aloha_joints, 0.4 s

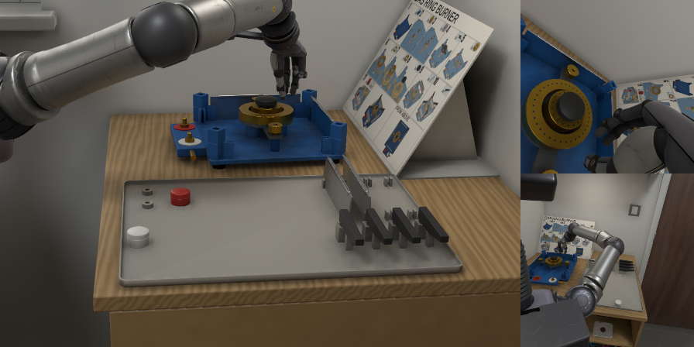R joints 131 50 53 86 -65 -51 -5, 585 -200 124, 3 -4 -100, 86 51 1, 20, tips 12 23 104, 20 56 105, 5 56 105, -8 34 55. Torso joints 668. Base. Camera -393 -1390 549, 57 74 -36, 79 -61 2
[2.284, 0.879, 0.919, 1.498, -1.140, -0.891, -0.081, 0.25, 0.012, 0.023, 0.104, 0.020, 0.056, 0.105, 0.005, 0.056, 0.105, -0.008, 0.034, 0.055, 0.668, 0.000, 0.000, 0.000]

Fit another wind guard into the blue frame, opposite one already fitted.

[2.475, 1.079, 0.716, 1.586, -1.408, -0.937, 0.320, 0.26, 0.013, 0.023, 0.104, 0.020, 0.056, 0.105, 0.005, 0.056, 0.105, -0.008, 0.034, 0.055, 0.668, 0.000, 0.000, 0.000]
